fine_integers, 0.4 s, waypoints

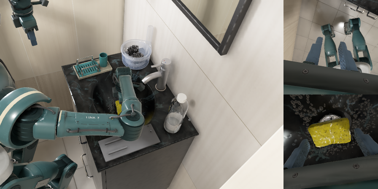R 471 -286 771, -1 0 -100, -71 -70 1, 92. L 330 60 1081, 0 0 -100, -43 -90 0, 34. Base. Camera -149 -677 1758, 57 27 -78, 52 -85 9
47096,-28619,77086,28966,-12057,-138,9234,33029,5978,108146,-30612,6861,40,3378,0,0,0

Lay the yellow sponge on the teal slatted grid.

47024,-28499,74163,28958,-12109,-102,9234,33016,5978,108150,-30615,6861,41,3378,-2,-3,2
